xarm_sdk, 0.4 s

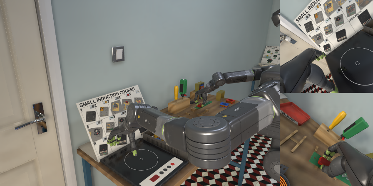R 536 -273 89, 0 0 -100, 100 2 0, 16, tips 15 30 124, 24 61 126, 6 62 126, -10 41 57, -22 42 52. L 453 470 134, 0 0 -100, -100 -1 0, 96, tips 15 12 123, 21 -106 124, 4 -106 125, -13 -107 122, -28 -104 102. Base. Camera -135 940 627, 69 -65 -32, -69 -72 -2
right.set_servo_cartesian([536.4, -273.4, 88.7, 179.9, -0.2, 90.9])
right.set_gripper_position(144)
right.move_thumb(15.2, 30.3, 124.4)
right.move_index(24.0, 61.5, 125.5)
right.move_middle(5.7, 61.7, 125.5)
right.move_ring(-9.7, 41.1, 57.2)
right.move_little(-21.7, 41.6, 51.9)
left.set_servo_cartesian([453.0, 470.0, 134.0, -179.7, 0.0, -89.6])
left.set_gripper_position(850)
left.move_thumb(15.1, 12.0, 123.1)
left.move_index(21.1, -105.7, 124.2)
left.move_middle(4.0, -106.2, 125.3)
left.move_ring(-12.5, -106.9, 121.5)
left.move_little(-28.1, -104.4, 102.2)
base.move(0.0, 0.0, 0.0)

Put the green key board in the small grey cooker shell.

right.set_servo_cartesian([497.3, -193.7, 103.5, 180.0, -0.2, 91.4])
right.set_gripper_position(13)
right.move_thumb(17.4, 56.4, 114.4)
right.move_index(21.7, 47.7, 120.6)
right.move_middle(5.2, 48.9, 120.0)
right.move_ring(-10.6, 42.7, 55.6)
right.move_little(-21.4, 41.7, 51.7)
left.set_servo_cartesian([453.0, 470.1, 133.9, -179.7, 0.0, -89.6])
